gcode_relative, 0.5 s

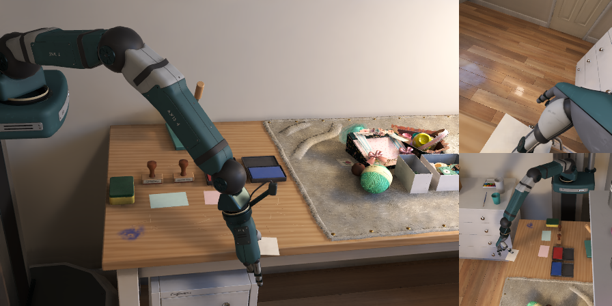R 611 -404 761, 39 41 -82, -13 -86 -49, 69, tips 15 -11 123, 15 103 125, 6 44 74. Camera 341 -1267 1543, 18 85 -49, 98 -18 5

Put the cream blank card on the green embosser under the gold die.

G91 G1 X4.6 Y1.8 Z0.3 A5.6 B9.5 C13.8 S45.2
M100 (thumb) -0.1 8.2 0.1
M100 (index) 0.0 -11.9 0.1
